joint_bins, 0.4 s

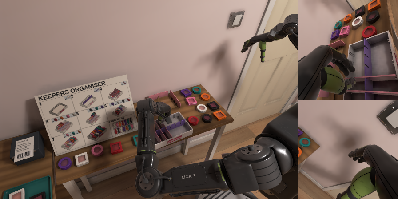R joints 72 65 -33 114 -107 102 -144, 450 -332 1078, 0 0 -100, 100 0 0, 96, tips 15 -12 123, 21 106 124, 4 106 125, -13 107 122, -28 104 102. L joints 48 51 -42 97 92 -71 -42, 488 206 860, 7 -7 -100, -30 95 -8, 9, tips 15 -35 124, 24 -59 125, 6 -59 125, -10 -40 66, -22 -39 59. Torso joints 353. Base. Camera -24 613 1621, 61 -39 -69, -54 -84 -1

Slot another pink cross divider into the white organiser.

128 128 128 128 128 128 128 255 128 128 128 128 128 128 128 128 128 128 128 128 128 128 128 131 119 126 125 87 153 190 21 128 128 128 128 128 128 128 129 128 128 128 128 128 128 128 128 128 128 128
